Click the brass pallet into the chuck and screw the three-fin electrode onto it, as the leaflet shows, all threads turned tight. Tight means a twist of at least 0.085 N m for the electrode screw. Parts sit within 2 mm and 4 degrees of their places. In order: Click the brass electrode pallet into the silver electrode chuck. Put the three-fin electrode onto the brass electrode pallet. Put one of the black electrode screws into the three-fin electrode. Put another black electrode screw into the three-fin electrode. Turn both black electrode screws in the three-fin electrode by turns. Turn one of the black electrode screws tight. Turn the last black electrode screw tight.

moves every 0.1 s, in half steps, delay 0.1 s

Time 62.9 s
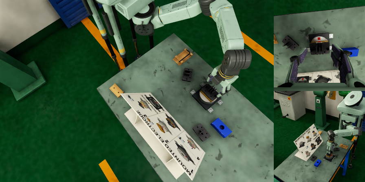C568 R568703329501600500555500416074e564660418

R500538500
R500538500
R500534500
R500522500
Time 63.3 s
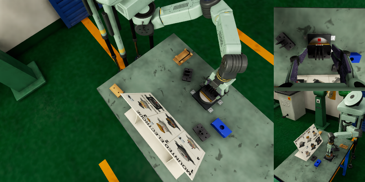C568 R568711329500600500560500420074e567665418

hold
hold
R502500507
R501500511
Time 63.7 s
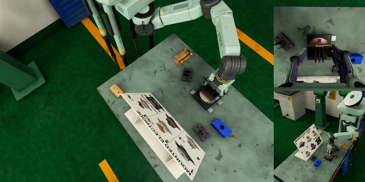C568 R568712329500600500560500420074e567666419

R484500499
R468498485
R467498471
R484498470
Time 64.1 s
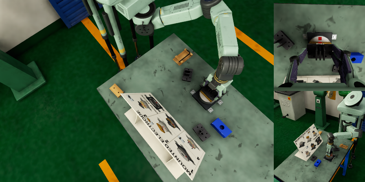C568 R565713328500600499561499420075e567666419

R518500495
R544500523
R546500541
R520500534
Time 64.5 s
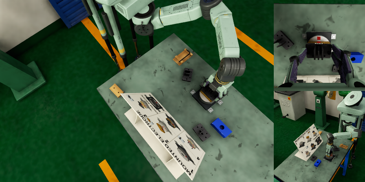C568 R568712329500600500560500420075e567666417

R479500505
R455498475
R454498459501504501500
R478498464
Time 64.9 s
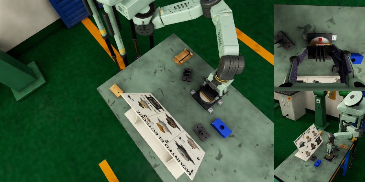C568 R566713328500600499561499421075e567665419

R521500495
R544502526
R546500544
R523498537e509506538
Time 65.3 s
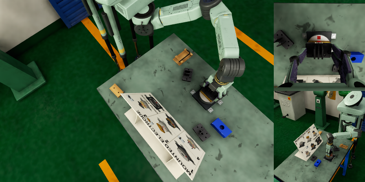C568 R568712329499600500560501420075e567666417

R480500504
R456500474
R455500457
R480498466
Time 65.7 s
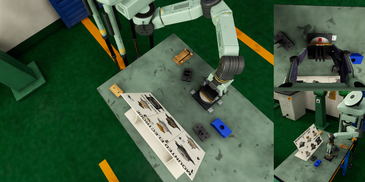C568 R565713328500600500561499421075e567666419

R518500495
R545500525
R546500541
R520500534
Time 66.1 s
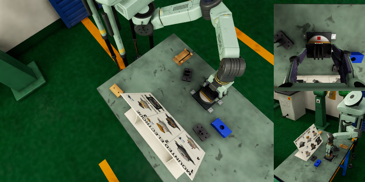C568 R568712329500600500560500420075e567666417

R480500504
R455498475
R455498460
R480498466
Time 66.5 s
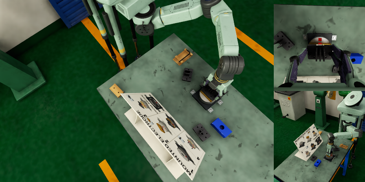C568 R565713328501600500561499421075e567665419

R518500492
R544502523
R546500541
R523500537
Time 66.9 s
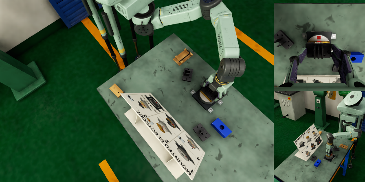C568 R568712329499600500560501420075e567666416

R479500505
R455500475
R455498457
R474498460
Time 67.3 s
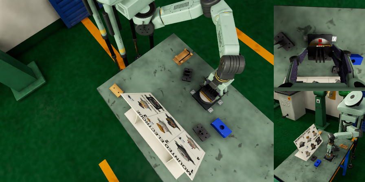C568 R566713329501600500561499421075e567665419

R517500493
R544500526
R548500546e512508540
R525500538
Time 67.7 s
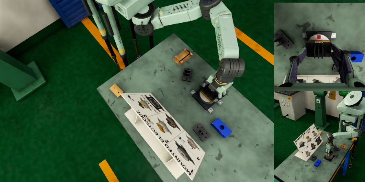C568 R568712329500600500560500420075e566665416

R480500504
R456500474
R454500459
R478498464
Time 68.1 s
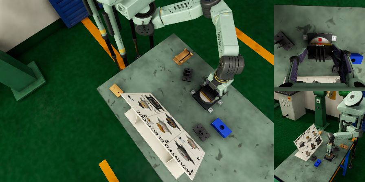C568 R566713328501600500561499421075e567665419

R519500493
R545502525
R548500543
R522500536
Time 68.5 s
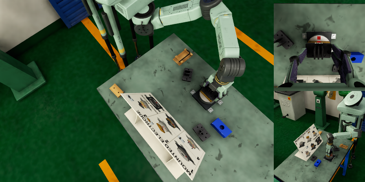C568 R568712329499600500560500420075e567666417

R479500505
R455500475
R454498456
R480498466
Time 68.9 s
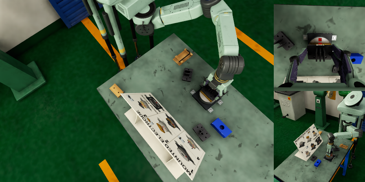C568 R565713328501600499561499421075e567665419

R520500496
R545502525
R545502540
R519504536
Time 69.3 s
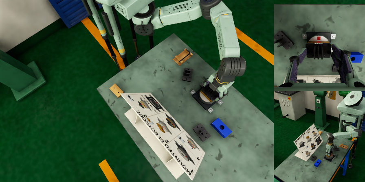C568 R568712329500600500560500420075e566665417

R479502505
R455498475
R455498460e493504456
R478498464
